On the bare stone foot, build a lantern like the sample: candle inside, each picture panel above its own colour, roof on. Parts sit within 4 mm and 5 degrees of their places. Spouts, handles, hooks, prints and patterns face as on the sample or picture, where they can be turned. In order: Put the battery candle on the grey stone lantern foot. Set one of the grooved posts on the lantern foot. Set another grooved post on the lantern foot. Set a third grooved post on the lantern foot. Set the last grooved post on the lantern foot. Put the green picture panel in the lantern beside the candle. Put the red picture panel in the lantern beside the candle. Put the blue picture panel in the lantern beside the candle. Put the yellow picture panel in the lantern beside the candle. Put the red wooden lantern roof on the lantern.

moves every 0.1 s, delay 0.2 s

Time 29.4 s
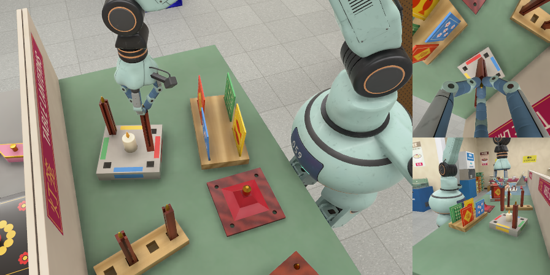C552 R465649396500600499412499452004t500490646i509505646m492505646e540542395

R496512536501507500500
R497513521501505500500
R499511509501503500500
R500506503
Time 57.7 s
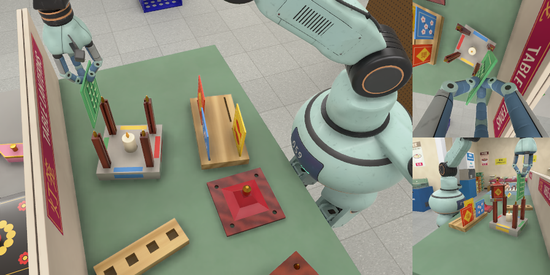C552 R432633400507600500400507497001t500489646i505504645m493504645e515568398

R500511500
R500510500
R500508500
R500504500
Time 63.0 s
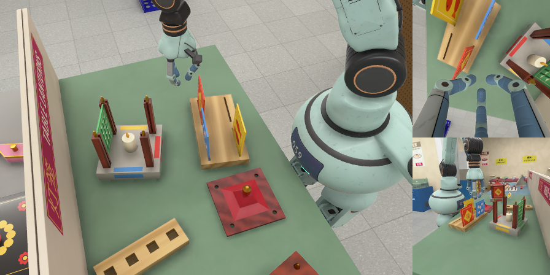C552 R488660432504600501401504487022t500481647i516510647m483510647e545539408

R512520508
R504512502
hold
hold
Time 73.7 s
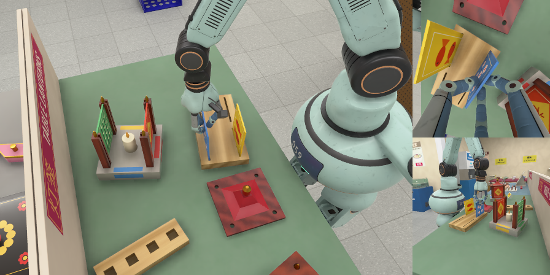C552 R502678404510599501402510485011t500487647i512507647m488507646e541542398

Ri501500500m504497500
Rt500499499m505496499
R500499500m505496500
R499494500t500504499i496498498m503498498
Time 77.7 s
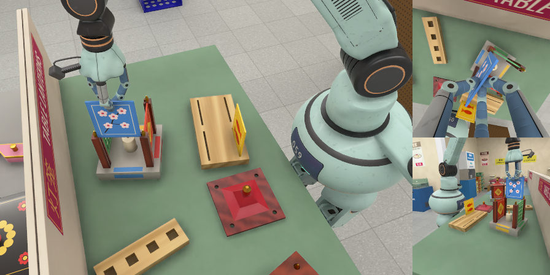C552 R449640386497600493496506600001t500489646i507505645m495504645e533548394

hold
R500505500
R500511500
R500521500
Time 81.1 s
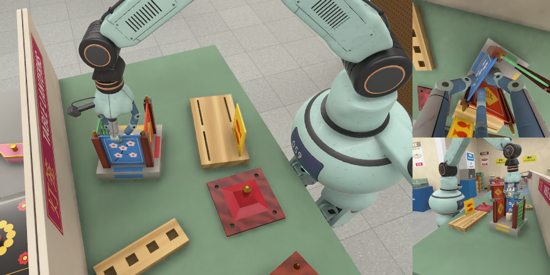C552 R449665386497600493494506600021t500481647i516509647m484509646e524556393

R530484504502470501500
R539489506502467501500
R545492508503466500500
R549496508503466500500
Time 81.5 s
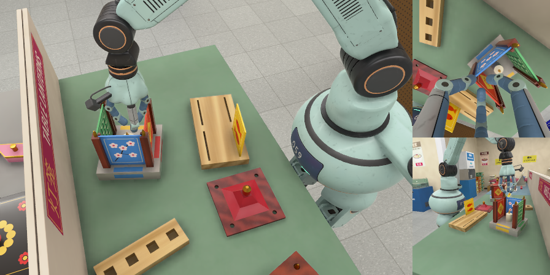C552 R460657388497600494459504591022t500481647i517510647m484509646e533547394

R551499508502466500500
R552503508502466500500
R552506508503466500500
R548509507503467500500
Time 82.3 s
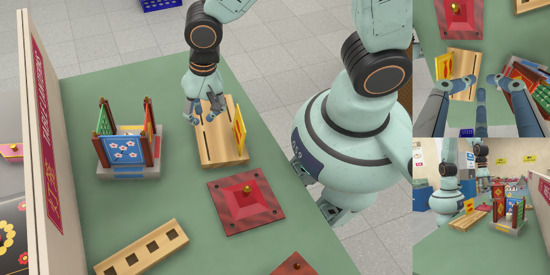C552 R502660395499600499401499512022t500481647i517510647m484509647e560532395

R509517502501489499500
R503510501501496500500
hold
hold
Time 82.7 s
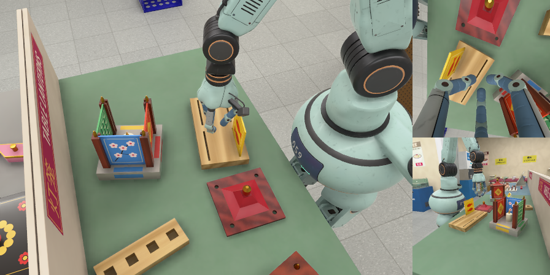C552 R509667396500600500401500485022t500481647i517510647m484509647e559532395

hold
B495499500
B484495500
B470490500
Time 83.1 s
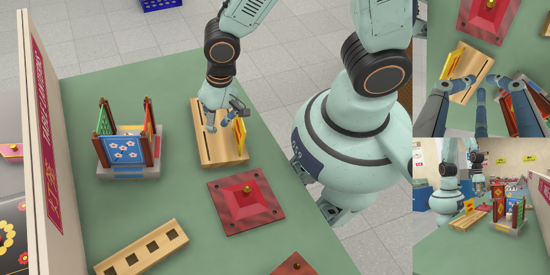C552 R510668396499600500401499485022t500481647i517510647m484509647e558532395

B461487500
B461487500
B471491500
hold
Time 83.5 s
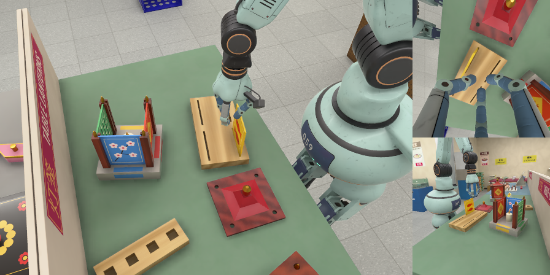C552 R521668405499600500401499485022t500481647i517510647m484509647e567532402

R496502496500500499500
R496502497
hold
hold
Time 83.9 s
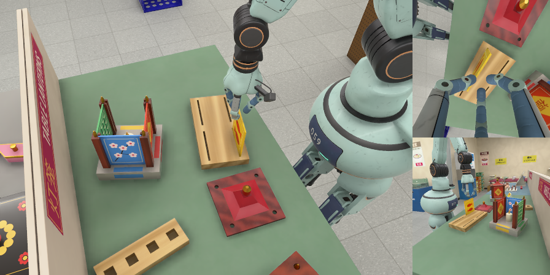C552 R524668407500600500401500485022t500481647i517510647m484509647e574532407

hold
hold
hold
hold
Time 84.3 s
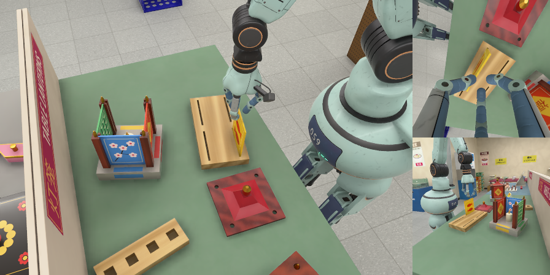C552 R525668408500600500401500485022t500481647i517510647m484509647e573532407

hold
R503506501500500499500
R505512501t500501500i499500500m501500500
R504517501500500499500t500504498i495497498m505497498
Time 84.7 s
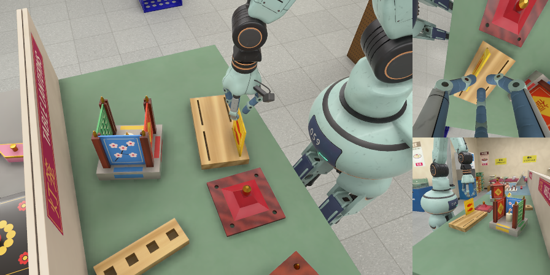C552 R525668408500600500401500485022t500481647i517510647m484509647e573532407

R502519501500500499500t500505500i496498500m504498500
R502519500i496498500m504498500
R501515500t500503501i497498501m502498501
R500508500t500504500i496498500m503498500
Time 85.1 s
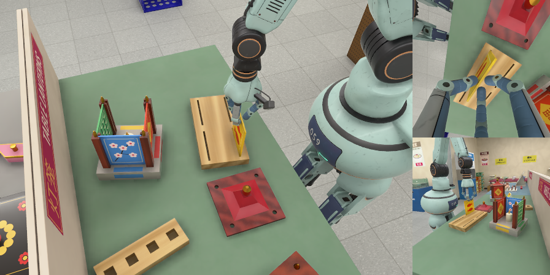C552 R526675408502600500401502485014t500485646i513508646m487508646e567535407

Rt500505500i496497500m504498500
Rt500505500i496497500m504498500
Rt500499500i500499500m504497500
Rm505497500
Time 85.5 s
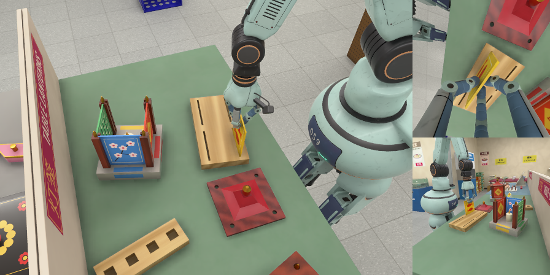C552 R526678408502600500401502485007t500488647i510506647m490506647e563537407

Rt500499499m505496499
R501499500t500506498i495497498m503497497
R501493500t500510497i491495496m506496495
R500485500t500512495i487493493m509494493
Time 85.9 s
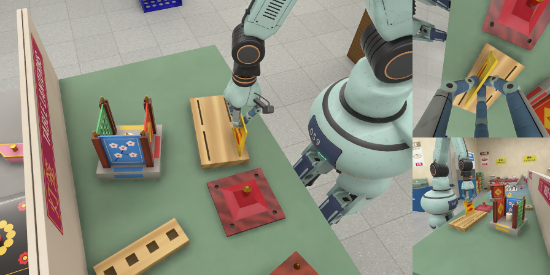C552 R526678408502600500401502485005t500486647i510505647m494504647e563537407

R500476500
R499468502500498500500t500510495
R493460506500493500500i491493494
R485455510500488500500
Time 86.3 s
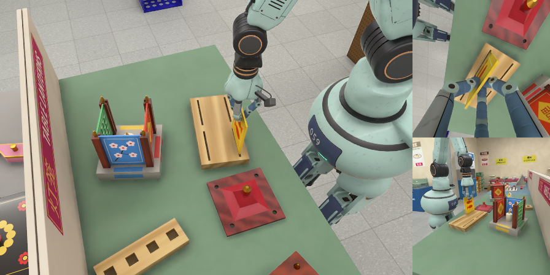C552 R527670408502600500401502484001t500489647i506505646m494505646e569534407

R475456513501482500500
R466460515501477500500
R458466513501476500500
R454472511501477500500
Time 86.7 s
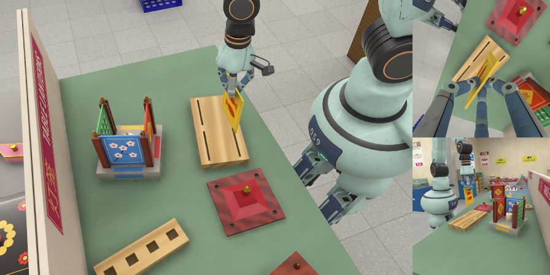C552 R518652413501600500407501463001t500489647i507505646m494505646e581529408

R451475508502477500500
R449477504501477500500
R447479501501477500500
R448482499501478500500
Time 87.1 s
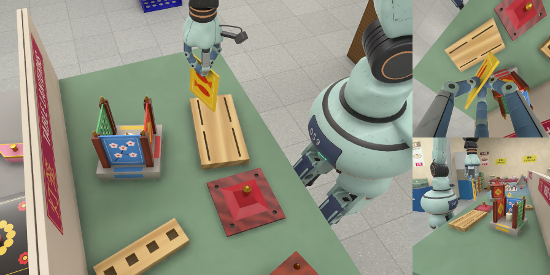C552 R498639417501600502426502433001t500489647i507505646m494505646e574532409

R446484496501478501500
R446486495501477501500
R446487495501475500500
R446490495501473500500
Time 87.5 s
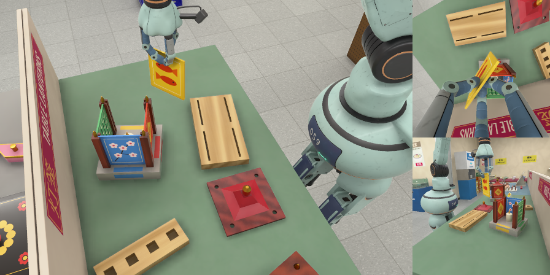C552 R475632416501600503452503412001t500489647i507505646m494505646e559540410

R452496495501473501500
R461501496501475501500
R476505499501482501500
R487509500501490501500
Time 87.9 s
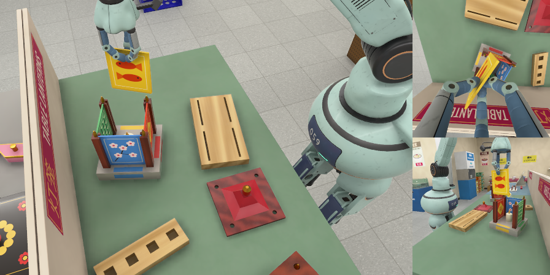C552 R453629415501600505490505401001t500489647i507505646m494505646e541554410

R496506500
R499502500
hold
hold
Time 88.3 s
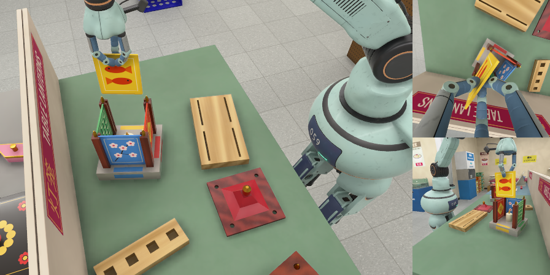C552 R448632414500600506503506400001t500489647i507505646m494505646e535561409

R499503500501500498500
R498507500502500497500
R498511500
R498512500501500499500
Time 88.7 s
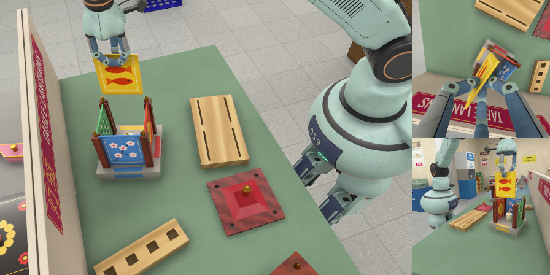C552 R448632414501600507503507400001t500489647i507505646m494505646e534562409

R500513500
R500513499
R500511500
R500510500
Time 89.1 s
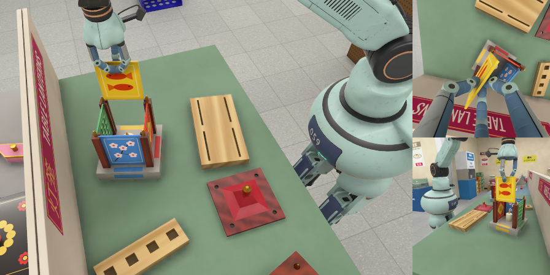C552 R447638414503600508503508400001t500489647i507505646m494505646e532565409

R500506500
hold
hold
R500505500
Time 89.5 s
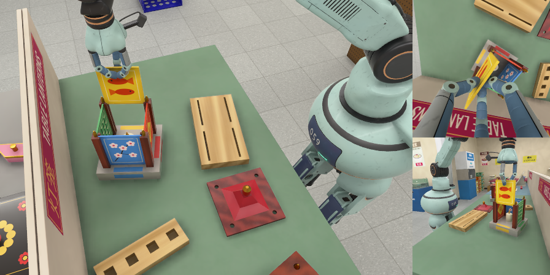C552 R447641414503600508504508400001t500489647i507505646m494505646e532565409

R500512500
R500521500
R500528500
R500532500
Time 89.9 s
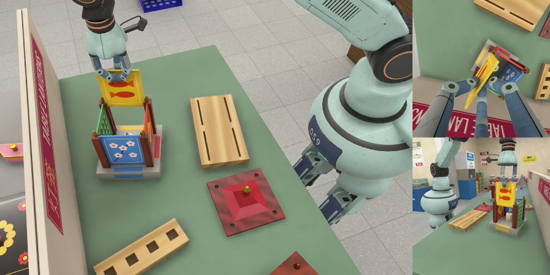C552 R447645414503600508504508400001t500489647i507505646m494505646e531566409

R500534500
R500533500
R500531500
R500525500
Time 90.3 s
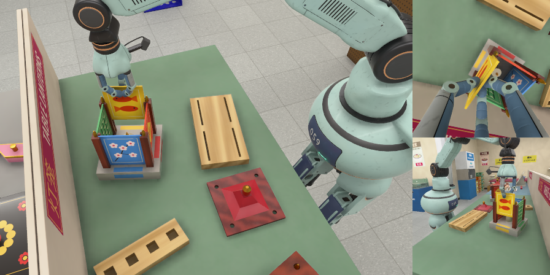C552 R447659414503600508504508400001t500489647i507505646m494505646e529569409

R500519500
R500513500
R500510500
hold
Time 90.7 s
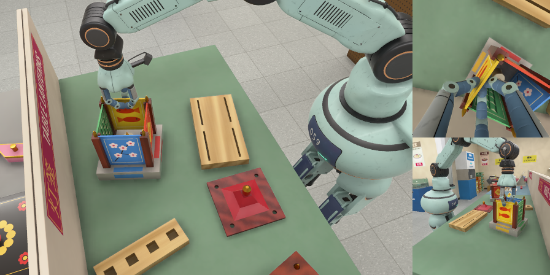C552 R447669414503600508504508400001t500489647i507505646m494505646e526573409

R500501500
hold
hold
Rt500508496i492494495m507494495
Rt500502498i499498498m501498498
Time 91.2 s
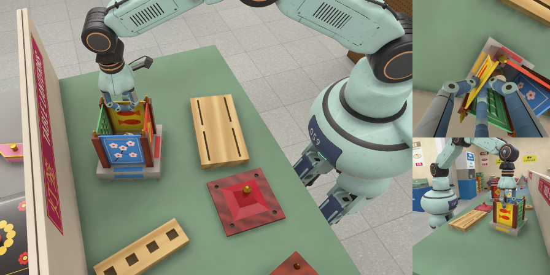C552 R447671414503600508504508400002t500489647i507505646m494505646e526575409

Rt500495499i506503500m493503500
Rt500493500i509504501m490504501
R500500500t500493500i510504501m490504501
Rt500496500i506503501
Rt500499500i502501500m498501500
hold
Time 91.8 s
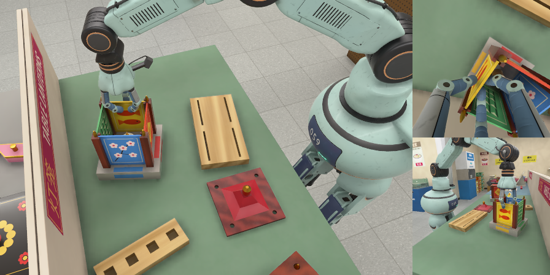C552 R447671414503600508504508400019t500482647i515509646m485508647e526575409

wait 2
R500492500t500492500i507504500m493504500
R501483499
R505477497
R510475493499501500500
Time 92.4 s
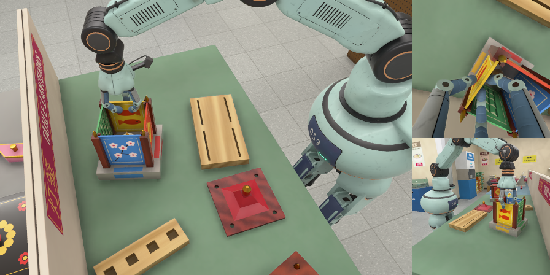C552 R447670414503600508504508400022t500481647i517510646m483509647e526574409

R522476485499503500500
R534479477499504500500
R541485472499504501500
R543490469499504500500
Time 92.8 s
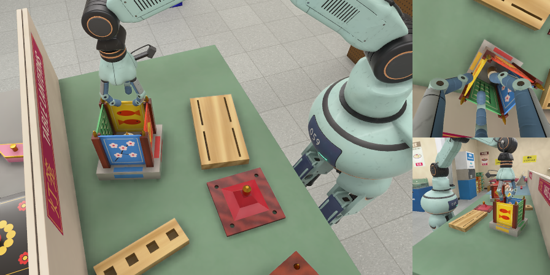C552 R452660411502600507502507400036t500474647i523513647m477513647e532565407

R543495469498503500500
R542499470498503500500
R543502470499503500500
R544504469499503499500
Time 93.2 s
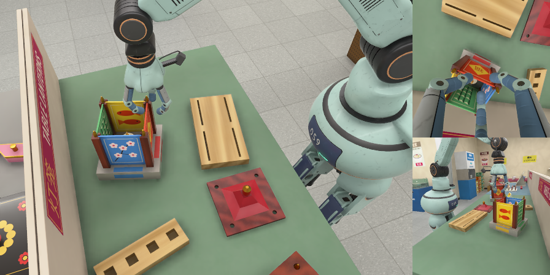C552 R470655398501600505496505400036t500474647i523513647m477513647e546550402

R543507470499503499500
R542509471499503500500
R543512472498503500500
R544514473498503500500
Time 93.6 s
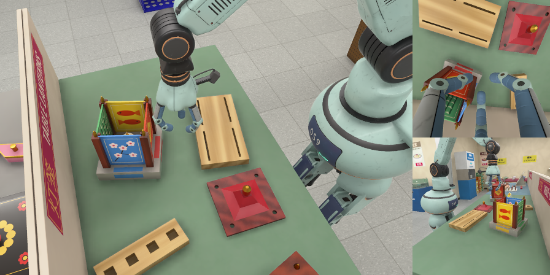C552 R489657385501600504491504400036t500474647i523513647m477513647e557542398

R543518474498503500500
R542521475499503499500
R541525477499504499500
R538528479498504500500
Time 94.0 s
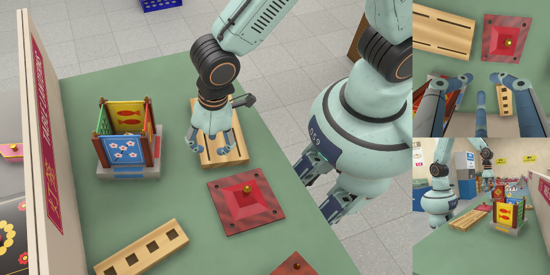C552 R508663373500600502487502401036t500474647i523513647m477513647e565538394

R534532483498503500500
R529535487498502500500
R519530492499502500500
R508521496
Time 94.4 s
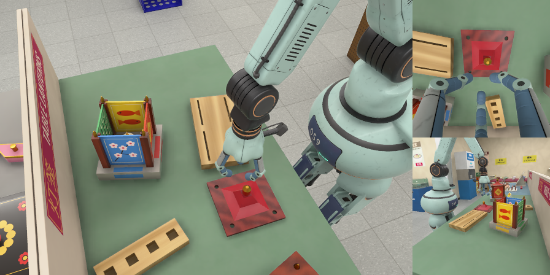C552 R525675364500600501481501402036t500474647i523513647m477513647e565539388

R503511499
hold
hold
hold
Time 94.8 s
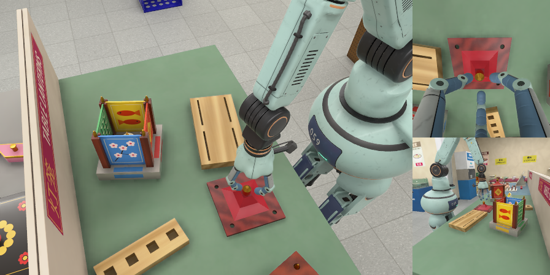C552 R530685362500600500480500402036t500474647i523513647m477513647e561543382

R498506501
R497512503t500501500i499500500m501500500
R498516503t500505498i493496497m507496497
R500517501t500505500i496498500m504498500
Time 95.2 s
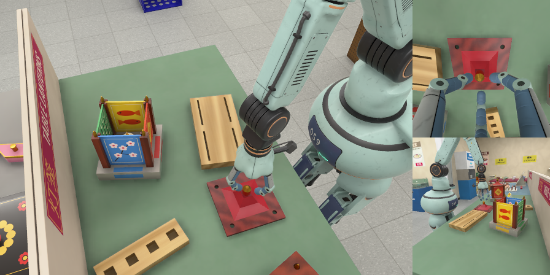C552 R530686362500600500480500402036t500474647i523513647m477513647e560544382

R500516500t500504500i497498500m503498500
R500513500t500508497i491494496m510494496
R500507500t500503501i498498501m503498501
R500502500t500503501i498499501m502499501
